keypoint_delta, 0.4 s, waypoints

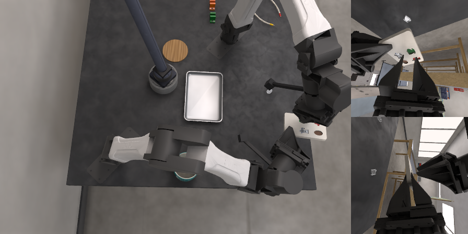R 334 810 212, 66 14 74, -8 -96 25, 8. L 376 783 247, 40 83 -40, 70 0 71, 28. Camera 927, 0 95 30, 100 0 0

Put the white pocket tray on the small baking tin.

R500500500499495501500505499 L486510509518494524545478497
